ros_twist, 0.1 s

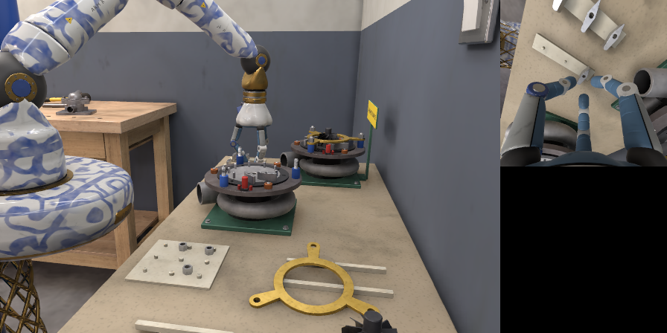R 415 379 53, -1 -1 -100, 100 7 -1, 27, tips 0 -21 147, 19 11 147, -18 11 147. Base. Camera 580 -574 317, -17 94 -28, 98 18 1

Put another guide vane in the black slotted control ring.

twist: {linear: {x: -0.001, y: 0.009, z: -0.007}, angular: {x: 0.00, y: 0.00, z: 0.00}}
gripper: {position: 0.027}
thumb: {thumb_x: 0.000, thumb_y: 0.000, thumb_z: 0.000}
index: {index_x: 0.000, index_y: 0.000, index_z: 0.000}
middle: {middle_x: 0.000, middle_y: 0.000, middle_z: 0.000}
cmd_vel: {linear: {x: 0.000, y: 0.000}, angular: {z: 0.00}}
